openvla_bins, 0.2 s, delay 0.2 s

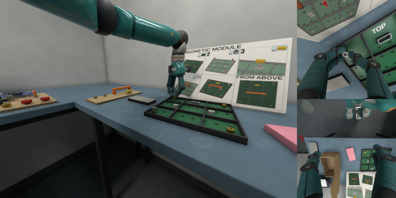R 232 -136 -47, 0 96 27, -84 -14 52, 126, tips 0 -75 146, 12 74 147, -12 74 147. L 129 -23 484, 0 96 28, 38 26 -89, 5, tips 0 12 144, 12 -10 146, -12 -10 146. Base. Head 33 16. Camera 941, 0 -96 -27

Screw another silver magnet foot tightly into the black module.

128 128 128 128 128 128 255 128 128 128 128 128 128 128 128 128 127 128 128 128 208 150 0 128 128 128 128 128 128 128 128 128 128 128 128 128 128
